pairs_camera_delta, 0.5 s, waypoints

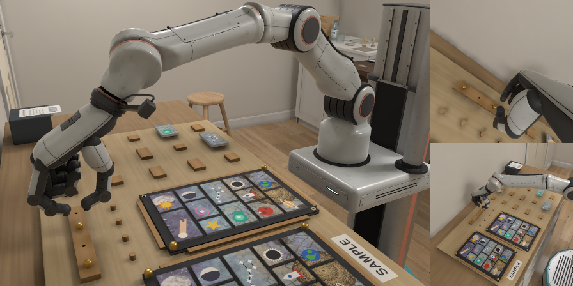R -247 123 703, 1 92 39, -91 17 -38, 4, tips 24 48 155, 25 86 157, 9 62 105, -14 57 93, -30 55 85. Base. Camera 442, 0 -92 -39

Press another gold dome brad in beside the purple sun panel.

position x=+0 y=+18 z=+3 rotation rx=+0.0 ry=+0.0 rz=+0.2 grip=-1 thumb thumb_x=+0 thumb_y=+0 thumb_z=+0 index index_x=+0 index_y=+0 index_z=+0 middle middle_x=+0 middle_y=+1 middle_z=+0 ring ring_x=+0 ring_y=+0 ring_z=-1 little little_x=+1 little_y=+0 little_z=-1 | base forward=+0 left=+0 turn_left=+0.0
